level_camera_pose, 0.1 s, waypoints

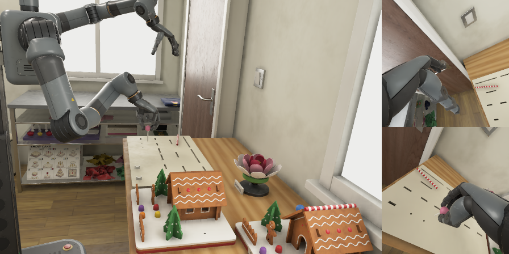R -158 394 1261, -1 100 0, 98 1 20, 18, tips 17 27 124, 25 62 124, 6 62 125, -13 40 60. L -116 84 1462, 0 100 0, -89 0 -47, 96, tips 17 13 122, 29 -106 123, 6 -107 125, -18 -107 121. Base. Camera 513, 2 29 96, 100 -8 0
R461599565499600500598501520018t500500500i500500500m500500500r500500500 L471521616500600500411500453096t500500500i500500500m500500500r500500500 B500500500

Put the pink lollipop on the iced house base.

R466595562499600500597501523004t501506498i500496499m500497499 L471521615
